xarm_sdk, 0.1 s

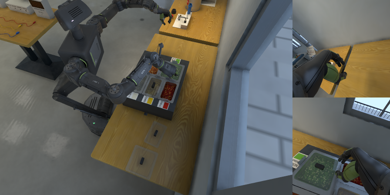R 616 -61 201, 11 36 -92, 96 -29 1, 31, tips 15 24 124, 24 70 125, 6 70 125, -10 40 66, -22 39 60. L 564 408 261, 28 -1 -96, -87 -42 -25, 24, tips 15 -27 124, 24 -67 125, 6 -67 125, -10 -41 66, -21 -39 60. Base. Camera 539 -830 1065, -6 54 -84, 99 11 -1
right.set_servo_cartesian([616.4, -61.4, 201.4, 179.7, -22.4, 73.5])
right.set_gripper_position(274)
right.move_thumb(15.1, 23.7, 123.8)
right.move_index(23.9, 69.6, 125.4)
right.move_middle(6.4, 69.7, 125.1)
right.move_ring(-10.0, 40.2, 65.9)
right.move_little(-21.6, 38.8, 59.7)
left.set_servo_cartesian([564.1, 408.1, 260.6, -165.6, -7.4, -66.3])
left.set_gripper_position(215)
left.move_thumb(15.4, -27.5, 124.0)
left.move_index(24.1, -66.5, 125.4)
left.move_middle(6.5, -67.0, 125.0)
left.move_ring(-9.8, -40.7, 66.3)
left.move_little(-21.5, -38.8, 59.6)
base.move(0.0, 0.0, 0.0)

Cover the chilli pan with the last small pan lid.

right.set_servo_cartesian([606.0, -116.2, 193.5, 180.2, -22.1, 72.9])
right.set_gripper_position(276)
right.move_thumb(15.1, 23.7, 124.8)
right.move_index(23.9, 69.6, 125.3)
right.move_middle(6.4, 69.8, 125.0)
right.move_ring(-10.0, 40.2, 65.8)
right.move_little(-21.1, 39.3, 59.4)
left.set_servo_cartesian([564.2, 408.3, 260.5, -165.6, -7.4, -66.3])
left.set_gripper_position(212)
left.move_thumb(15.5, -27.7, 124.0)
left.move_index(24.0, -65.8, 125.4)
left.move_middle(6.4, -66.2, 125.0)
left.move_ring(-9.9, -40.7, 66.4)
left.move_little(-21.2, -38.7, 59.6)
